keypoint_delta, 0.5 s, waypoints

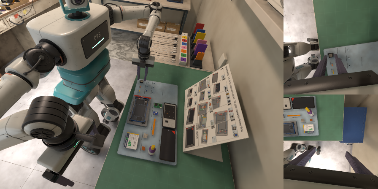R -155 491 134, 0 100 0, -35 0 -93, 128. L 43 652 689, 0 100 0, 99 0 -17, 32. Base. Camera 1505, 5 77 64, 100 -6 0

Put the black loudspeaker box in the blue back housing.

R500500500 L500520501500501501500501502 B500500500
